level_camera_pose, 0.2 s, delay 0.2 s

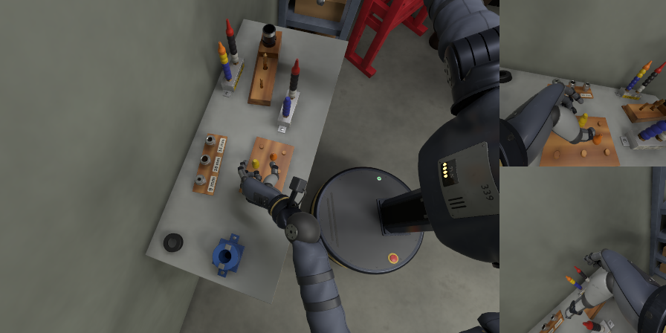R 86 420 508, -79 46 -40, -40 10 91, 96, tips 15 -12 123, 21 106 124, 4 106 125, -13 107 122, -28 104 102. L -29 669 192, 5 60 80, 100 3 -8, 37, tips 15 -11 124, 15 -83 125, 7 -44 74, -10 -40 65, -22 -39 59. Camera 763, -8 96 27, 100 8 0
R522605377421546460460510591096t500500500i500500500m500500500r500500500l500500500 L493667298505560580600503492037t500500500i500500500m500500500r500500500l500500500

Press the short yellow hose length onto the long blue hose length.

L489670291500561579600503497037i500500499l500500499
